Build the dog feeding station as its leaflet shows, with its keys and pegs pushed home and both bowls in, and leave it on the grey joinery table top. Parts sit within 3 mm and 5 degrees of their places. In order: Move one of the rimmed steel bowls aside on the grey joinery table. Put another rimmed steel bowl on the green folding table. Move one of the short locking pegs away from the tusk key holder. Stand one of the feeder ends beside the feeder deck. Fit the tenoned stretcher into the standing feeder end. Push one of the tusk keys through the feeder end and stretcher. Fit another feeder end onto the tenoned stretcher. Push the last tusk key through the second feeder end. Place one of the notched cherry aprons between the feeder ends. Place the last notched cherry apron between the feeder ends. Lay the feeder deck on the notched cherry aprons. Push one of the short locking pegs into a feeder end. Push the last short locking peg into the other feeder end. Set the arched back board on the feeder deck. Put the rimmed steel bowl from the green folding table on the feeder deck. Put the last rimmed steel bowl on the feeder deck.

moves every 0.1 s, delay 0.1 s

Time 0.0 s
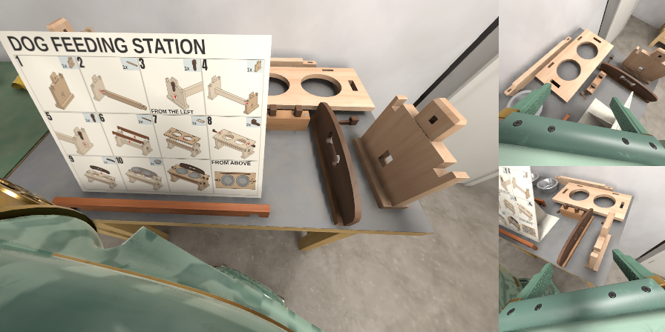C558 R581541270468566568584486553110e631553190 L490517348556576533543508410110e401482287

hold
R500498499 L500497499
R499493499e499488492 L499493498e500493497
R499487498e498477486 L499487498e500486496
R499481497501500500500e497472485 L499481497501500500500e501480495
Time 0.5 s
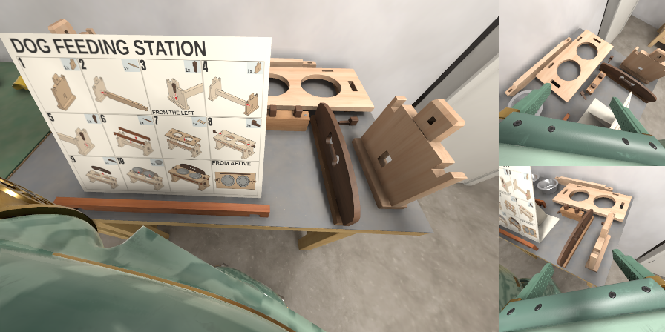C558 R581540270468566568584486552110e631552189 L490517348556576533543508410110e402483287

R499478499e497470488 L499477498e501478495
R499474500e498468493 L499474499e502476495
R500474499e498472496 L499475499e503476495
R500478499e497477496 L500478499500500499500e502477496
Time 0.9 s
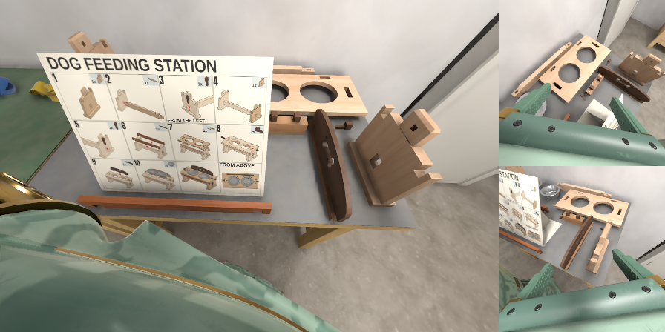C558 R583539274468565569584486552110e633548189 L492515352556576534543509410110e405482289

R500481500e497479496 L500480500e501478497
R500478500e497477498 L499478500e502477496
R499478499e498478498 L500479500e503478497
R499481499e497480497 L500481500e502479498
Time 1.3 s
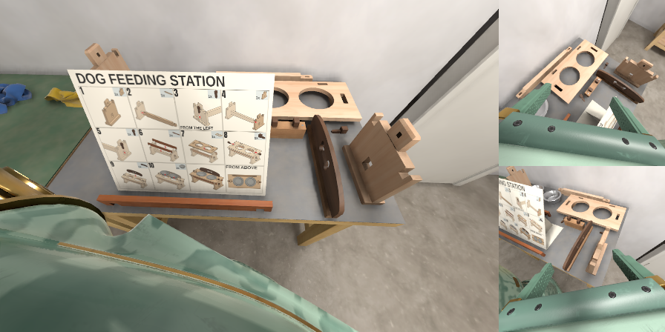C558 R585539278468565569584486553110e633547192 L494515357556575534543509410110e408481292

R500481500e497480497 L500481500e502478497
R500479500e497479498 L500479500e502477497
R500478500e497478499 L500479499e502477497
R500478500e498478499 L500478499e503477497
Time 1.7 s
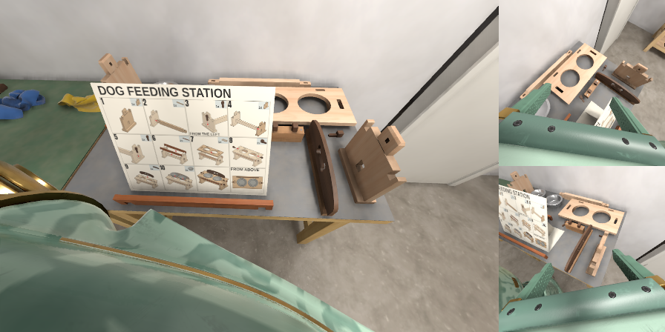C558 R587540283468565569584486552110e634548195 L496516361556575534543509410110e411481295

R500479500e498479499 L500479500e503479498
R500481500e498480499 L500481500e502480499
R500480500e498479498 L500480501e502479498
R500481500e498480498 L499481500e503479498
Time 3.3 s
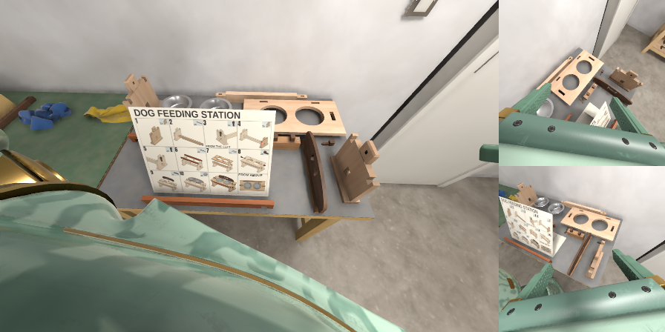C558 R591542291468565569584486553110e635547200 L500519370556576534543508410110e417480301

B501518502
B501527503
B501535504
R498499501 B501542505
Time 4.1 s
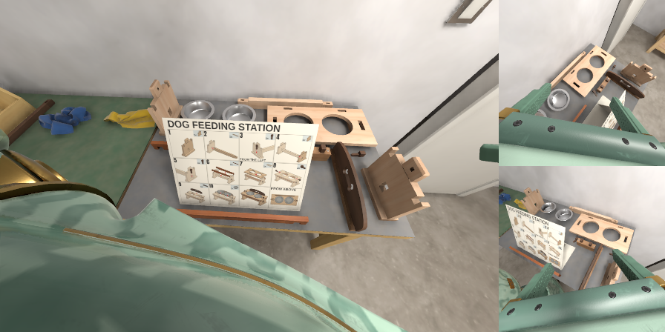C558 R591543291468565569584486553110e635547200 L500519370556576534543508410110e417480301

B502554507
B501553506
B501549505
B501543505
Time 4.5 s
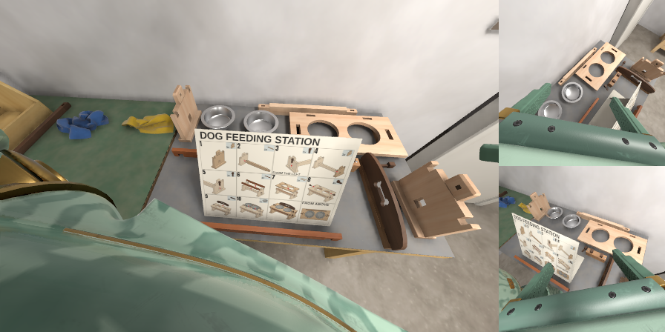C558 R591542291468566568584486553110e636547200 L500519370556576534543508410110e418480301

B501536505
B501528504
B501520502
B500511501
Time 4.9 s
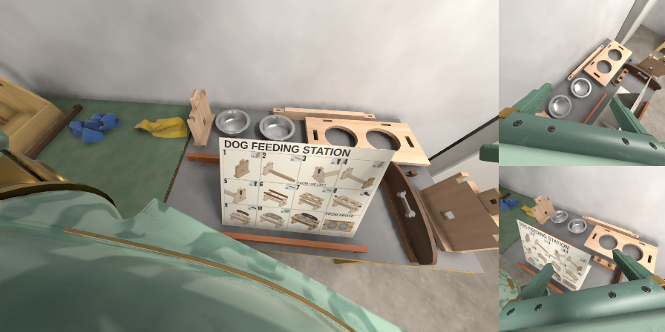C558 R591542291468566568584486552110e637547199 L500519370556576534543508410110e419480300

hold
hold
hold
hold
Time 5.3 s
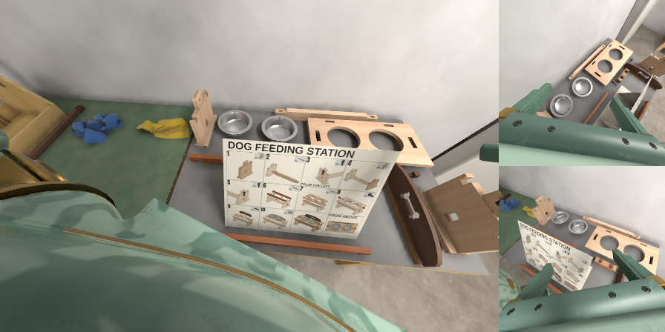C558 R591542291468565569584486552110e635547200 L500519370556576534543508410110e417480301

hold
hold
hold
hold
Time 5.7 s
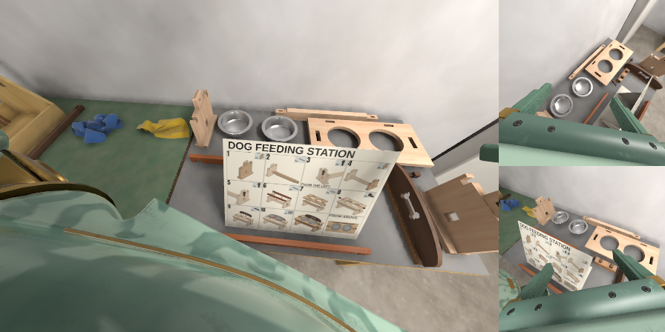C558 R591542291468566569584486552110e635547200 L500519370556576534543508410110e418480301

hold
hold
L498500500
L490501501501500501500
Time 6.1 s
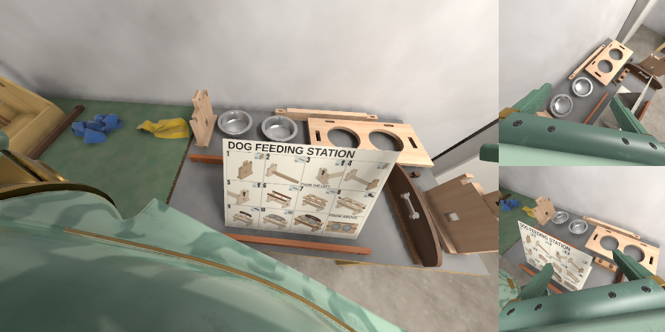C558 R591542291468566569584486552110e635547200 L500519370556576534543508410110e417480301

L475503503502500503500
L459506505504501506500
L445511506505502508500e469515491
L434519503504503509500e461523489
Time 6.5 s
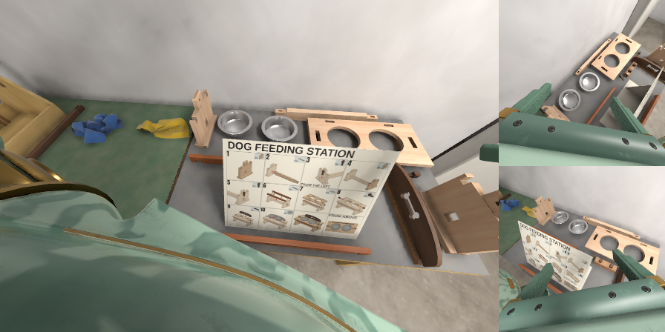C558 R591542291468565569584486553110e635547200 L483522372551578537540517410110e407484298

L429529499503505511500e458530488
L431539495502508512500e458538489
L438549490501512512500e460547491
L451557485499516512500e466553495
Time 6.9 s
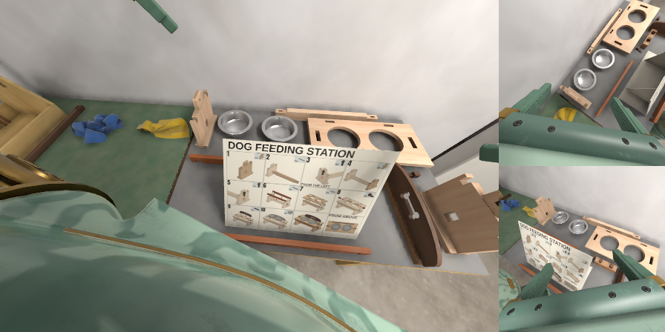C558 R591543291468565569584486553110e635547200 L457536371543583536529525408110e393495294

L468563481499520512500e474559502
L487564480499524511500e483560508
L506561479500528511500e493563516
L521554479502530510500e502559521
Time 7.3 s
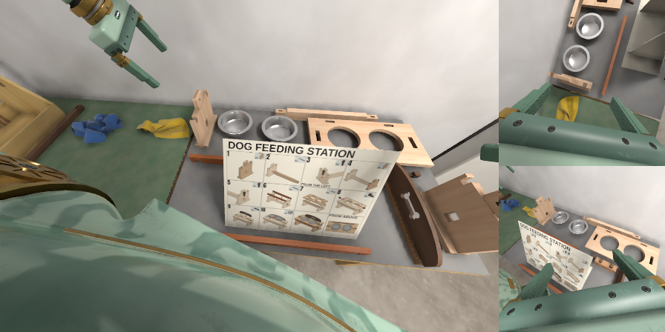C558 R591542291468565569584486553110e636547200 L447563363539589522493527404110e381521294

L531543481504531509500e511552524
L538534482506531508500e518547526
L541521485507529507500e522535527
L538515486507526506500e524528525
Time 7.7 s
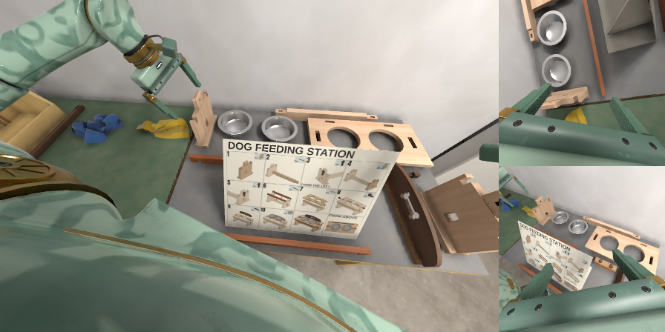C558 R591542291468566568584486552110e635547200 L464582354534593511442530424110e388548307

L533508490507522505500
L526505491506517504500
L517502494505511502500
L509501497503505501500
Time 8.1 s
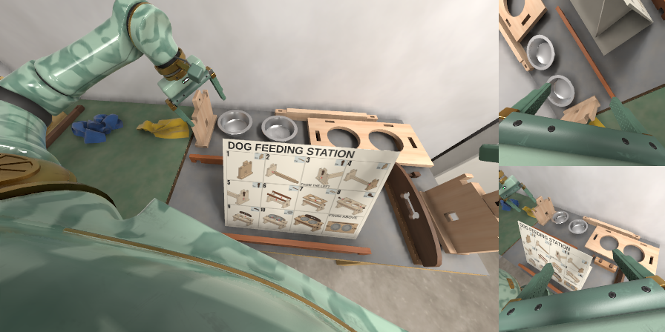C558 R591543291468566568584486552110e635547200 L475584351531594511424532444110e395554314

hold
hold
hold
hold
L504509510500497503495
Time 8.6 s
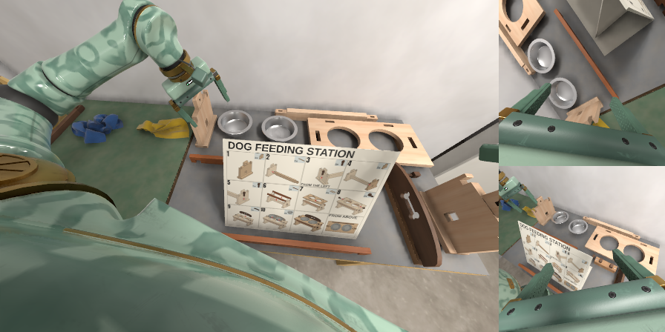C558 R591543291468566569584486552110e635547200 L476585351531594512422533447110e396555315

L509520522500494507488
L512527531500492510500
L513530535500491511494
L514531535501490512500
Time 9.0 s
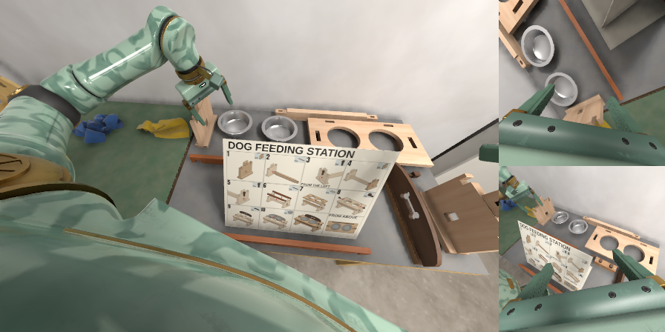C558 R591543291468566569584486552110e635547200 L479592359521597513424525440098e405558321

L515532536501490512493e540499522
L515532536501490512500e541491521
L514531536501490512493e544489519
L513530536501490512500e549490516
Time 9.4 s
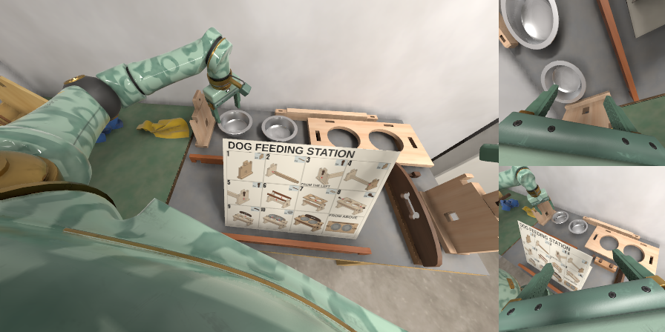C558 R591542291468566569584486552110e635547200 L487608377499599515431510428078e428557332

L513531535502490511496e555492513
L510530530502492509500e552496508
L506527523502494507500e544503502
L502520513
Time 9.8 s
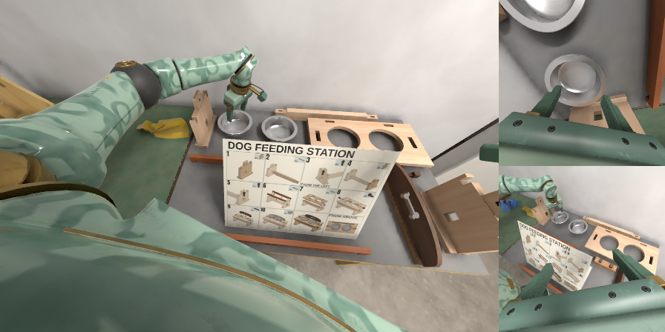C558 R591542291468566569584486552110e635547200 L491620389482597514440501420074e445555336

L499514505
L497508502
L499504501
L500502500500500500500
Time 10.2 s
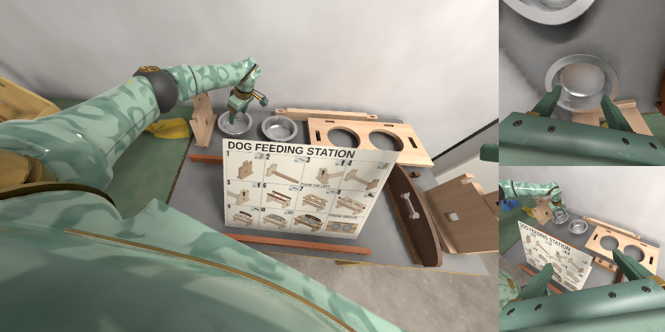C558 R591542291468566569584486552110e635547200 L491627393479597515442500419074e452558335

hold
hold
hold
L497507501
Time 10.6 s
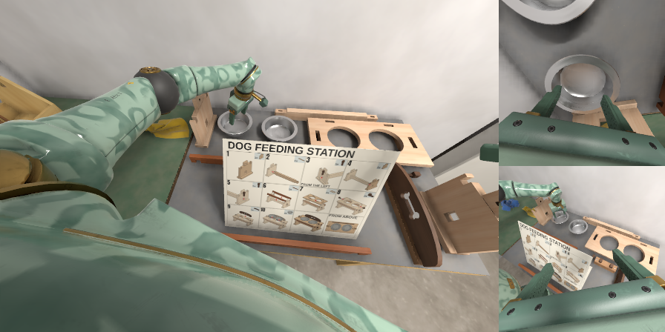C558 R591542291468566569584486553110e635547200 L491627393479597515442500419074e453558335

L495515502
L494519502
L494519502
L495517502
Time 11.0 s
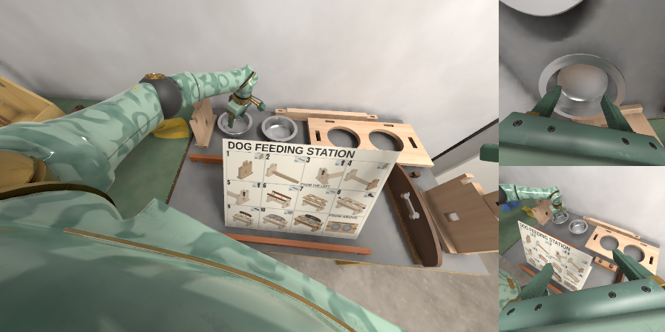C558 R591542291468566568584486552110e635547200 L489634394479597515442500419074e454561334

L496514502
L498510501
L499506501500500500536
hold
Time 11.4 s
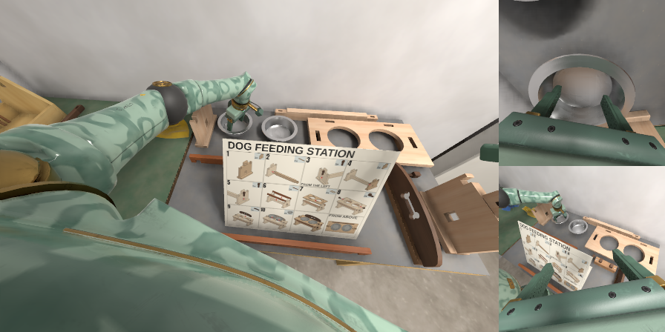C558 R591542291468566569584486552110e635547200 L488640395479597515442500419074e456564333

L500499500
L500498499
L499497500
hold
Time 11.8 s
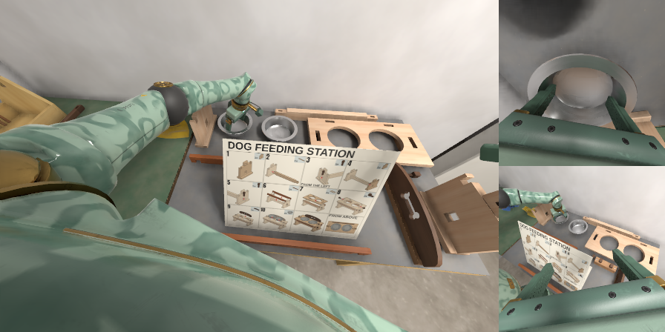C558 R591542291468566569584486552110e635547200 L488640395479597515442500419094e457564333

hold
L500499499
hold
hold
hold
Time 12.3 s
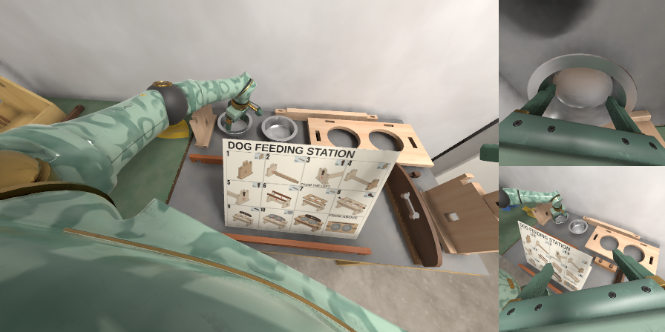C558 R591542291468566568584486553110e635547200 L488640395479597515442500419094e456564333

hold
hold
L500498499
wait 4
L500494500500500500503
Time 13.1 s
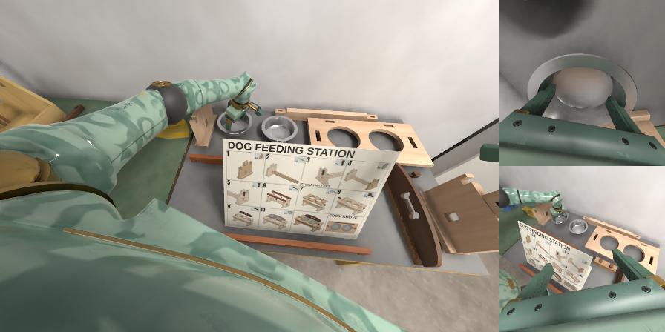C558 R591542291468566568584486552110e635547200 L488639395479597515442500419094e456564333

L500489500
L499482500
L499478499
L500479499
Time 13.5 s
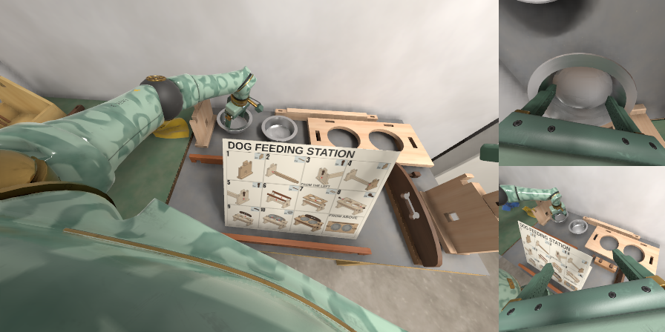C558 R591542291468566569584486553110e635547200 L488634395479597515442500419092e454562334

L500485499
L500490500
L500494500
hold
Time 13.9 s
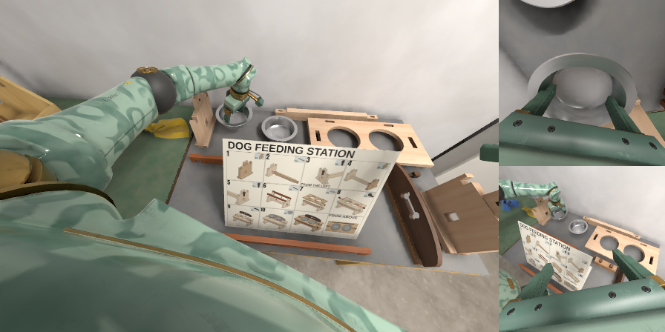C558 R591542291468566568584486553110e635547200 L488628395479597515442500419092e451558335

hold
hold
L497486492501496500500
L494472482501491500500
L490467472500488500500
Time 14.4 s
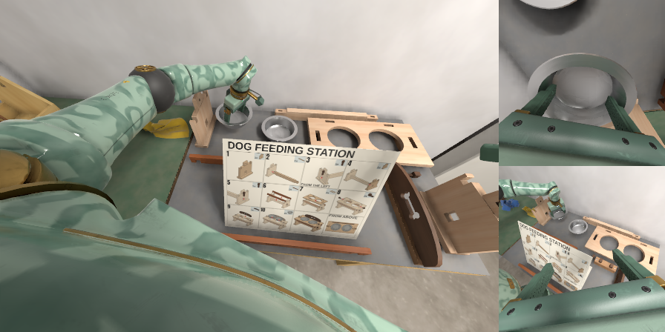C558 R591542291468566568584486553110e635547200 L487626393479597515444500417092e449556335

L487468464499485500500e466485499
L484474456499484500500e463491496
L484483453500484500500
L482490449500484500500
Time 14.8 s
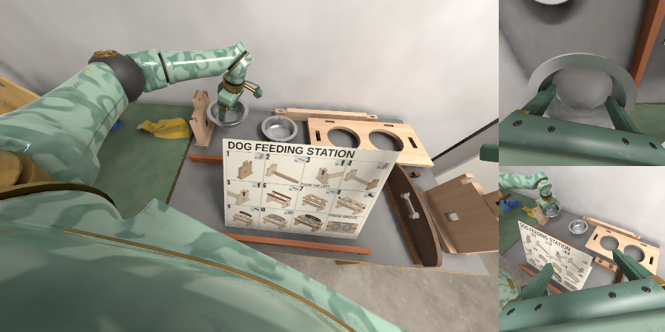C558 R591542291468565568584486553110e635547200 L482613379477597510462501408092e434550335

L482495449499485500500
L483498449499485500500
L483499448499485500500
L483500448499485500500
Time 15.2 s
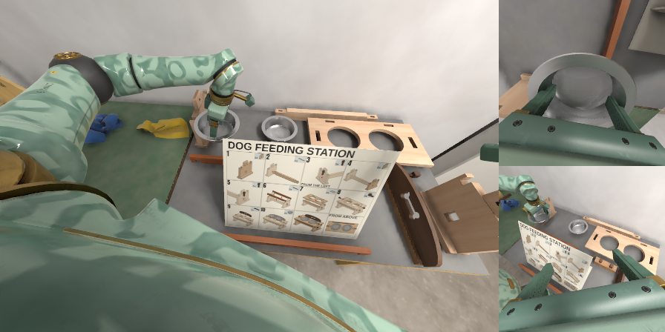C558 R591542291468565568584486553110e635547200 L475610357475597505484501401092e420550331

L483501449499485500500
L483505450499485500500
L483511450499484500500
L484520453499483500500
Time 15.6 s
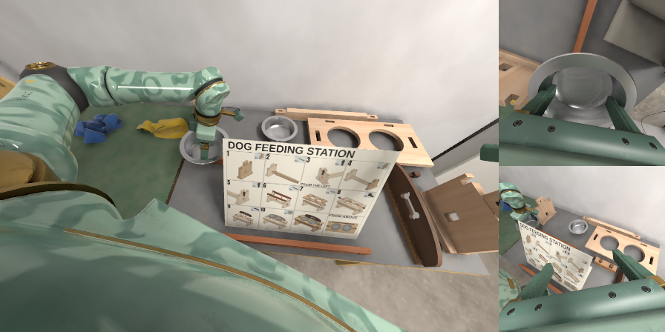C558 R591542291468565568584486553110e635547200 L467611335475597500506501400092e409552326

L486527459500484500500
L489533467500485500500
L492535475499487500500
L495529482499490500500
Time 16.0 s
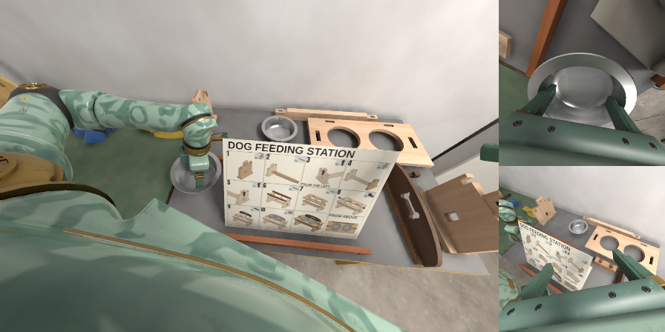C558 R591542291468566568584486553110e635547200 L461623318476597494530501405092e403558319

L497520489500494500500
L498512494500496500500
L499506497
hold
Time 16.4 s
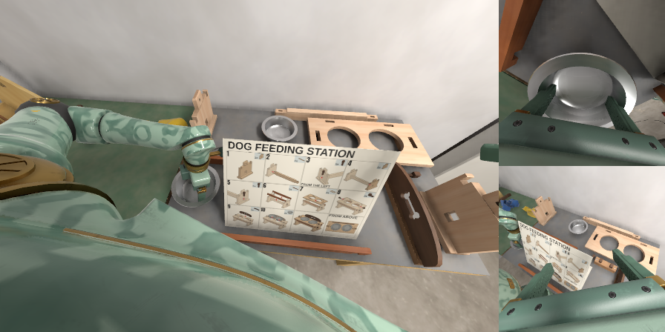C558 R591542291468566569584486553110e635547200 L459633312477597490541501409092e401563316

L500500499
hold
hold
L500504500500500499500
L500508501500500498500
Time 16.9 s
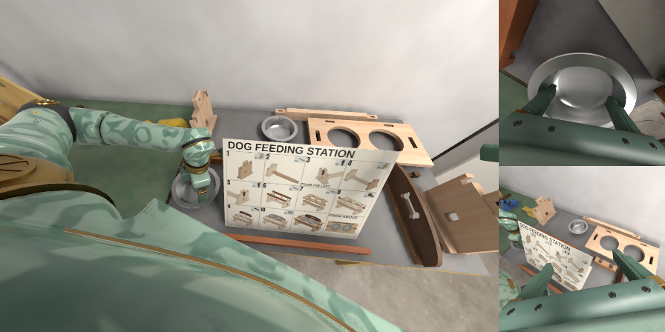C558 R591542291468566569584486552110e635547200 L459634312477597490541501409092e401564316

L500510501500500498500
L500511500500500498500
L501509499
L500507500
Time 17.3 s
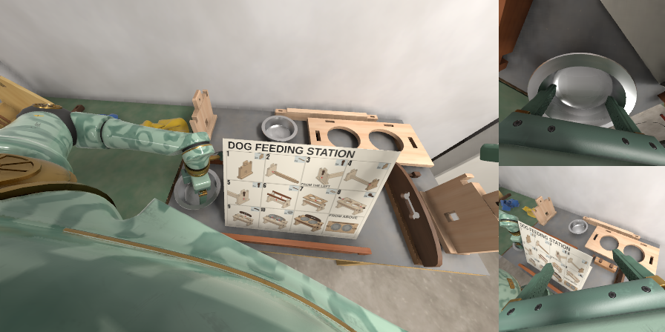C558 R591542291468566568584486552110e635547200 L460639312480597490541499409092e401565315

L500504500
L500502500
hold
hold
L500500500501500499490
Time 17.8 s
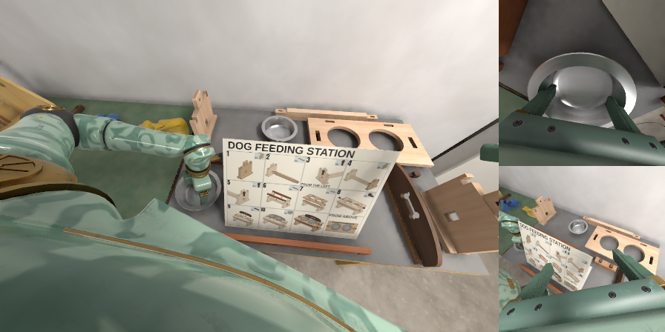C558 R591542291468566569584486552110e635547200 L460641312480597490541499409093e401566315

L500500500501500499490
L500501500501500500490
L499501500500499500492
hold
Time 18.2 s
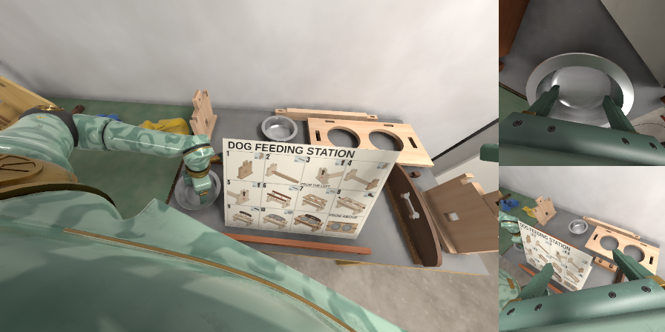C558 R591542291468566569584486552110e635547200 L460641312480598491541500409081e401566315

L500499499500500500500
hold
L500500500
hold
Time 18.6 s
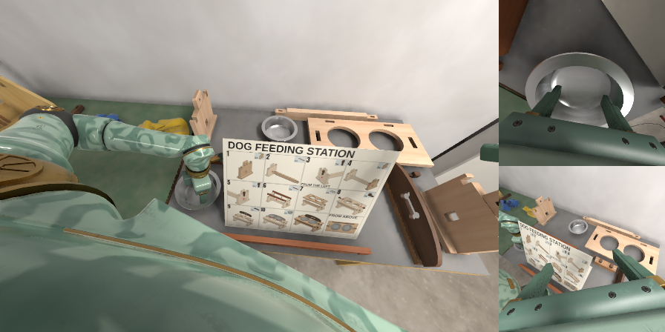C558 R591542291468566569584486552110e635547200 L460641312481598490541499409075e401566315

hold
hold
L501492500
L503484501
L505475503
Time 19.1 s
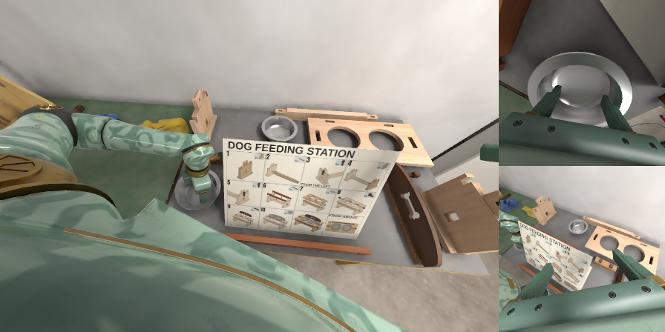C558 R591542291468566569584486552110e635547200 L460638312481598490541499409075e401566315

L508468505
L513466511502500497500
L519465519503500493500
L519470530503500493500
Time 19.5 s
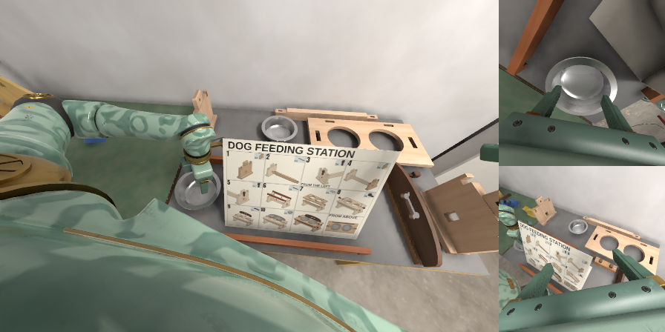C558 R591542291468566569584486552110e635547200 L465625316484598493541500409075e402561317

L516476539503500493500
L513480545503500494500
L511483547502500495500
L513486546502500495500
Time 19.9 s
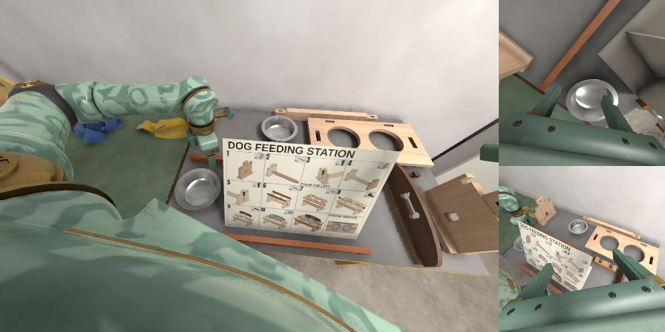C558 R591542291468566569584486552110e635547200 L472614334494600496541499409075e403557320

L518489545504500494500
L526493543505500492500e519507510
L534498539506500490500
L540502534506500488500
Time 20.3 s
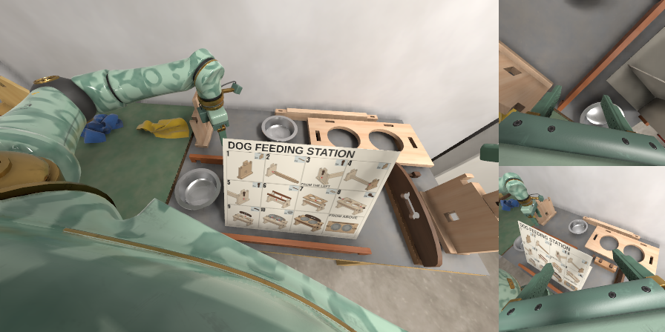C558 R591542291468566569584486552110e635547200 L481610353504600501541499409075e410557325

L545505529507500486500
L547508524508500485500
L548509521508500485500
L548509521507500486500
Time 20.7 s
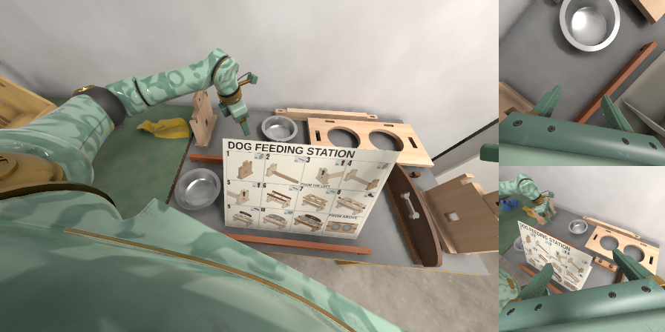C558 R591542291468566569584486552110e635547200 L501612365525596510541499409075e421563328

L548511522507499486500
L546513523506499487500
L543515523505500489500
L534519521504500493500
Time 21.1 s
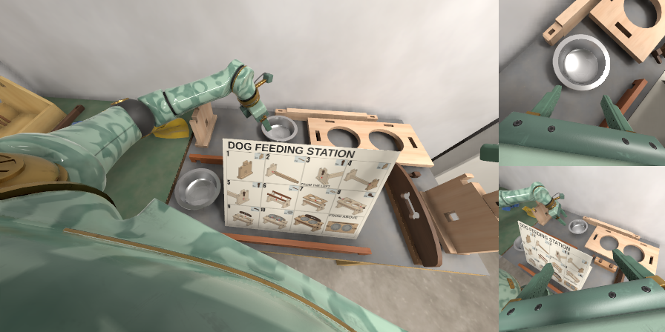C558 R591542291468566569584486552110e635547200 L522617376542589518541499409075e434572329

L524522517
L514519510
L508513504
L504508500
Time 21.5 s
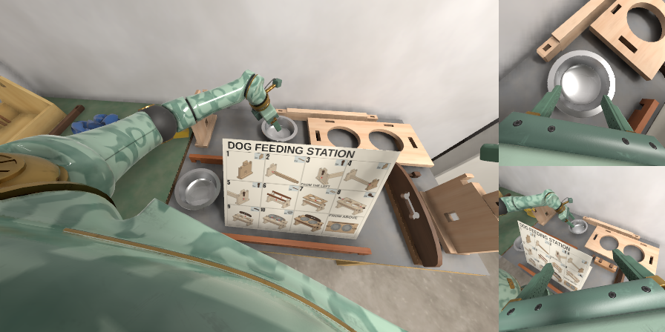C558 R591542291468566568584486552110e635547200 L531625382546587520541499409075e446575328

L502504500
hold
hold
hold
L504508501
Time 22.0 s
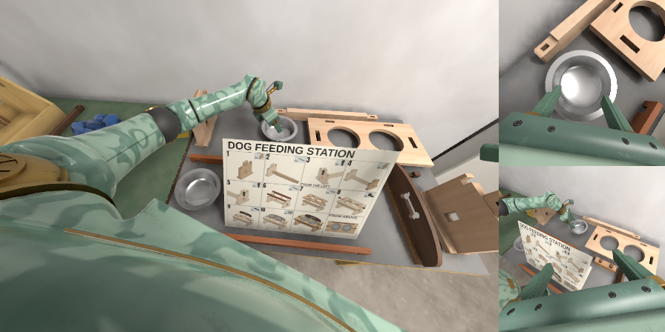C558 R591542291468566569584486553110e635547200 L532627382546586520541500409075e448576328

L508516503501500501500
L511520504
L511520504
L509518504
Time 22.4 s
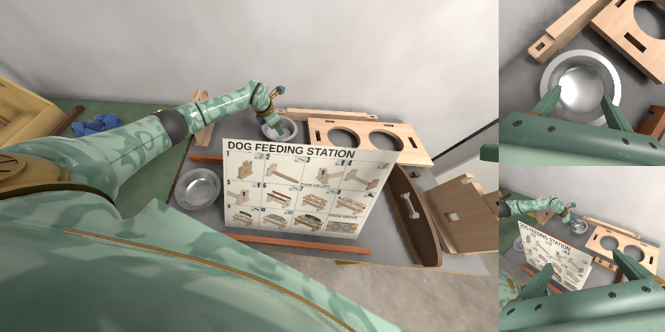C558 R591542291468566568584486552110e635547200 L535633383545587521541501409075e454578327

L507514503
L505509502
L503505502500500500536
L502501501
